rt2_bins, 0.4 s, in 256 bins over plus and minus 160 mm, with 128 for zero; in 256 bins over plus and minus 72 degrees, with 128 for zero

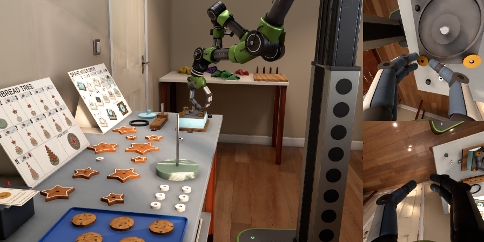R 346 -427 1163, 3 -4 -100, 29 96 -3, 27, tips 0 -23 145, 12 21 146, -12 21 146. L 422 -171 941, -29 10 -95, 90 -32 -30, 21, tips 0 20 145, 12 -18 146, -12 -18 146. Base. Camera 445 1555 1302, 4 -97 -25, -100 -5 1

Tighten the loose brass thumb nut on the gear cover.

0 128 128 128 128 128 128 200 128 128 128 128 128 128 128 128 128 127 132 128 128 128 217 212 128 128 128 128 128 128 128 128 128 128 128 128
